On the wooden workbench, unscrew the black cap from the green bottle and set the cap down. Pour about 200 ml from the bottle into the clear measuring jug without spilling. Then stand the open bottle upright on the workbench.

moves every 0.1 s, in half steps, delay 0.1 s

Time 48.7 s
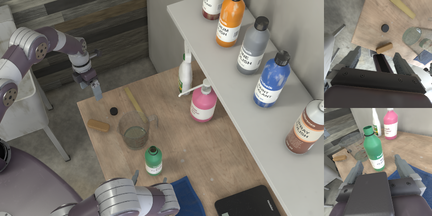C560 R495834372526526593596500473094e502755325 L433830459513596477567474431093e405722431

done
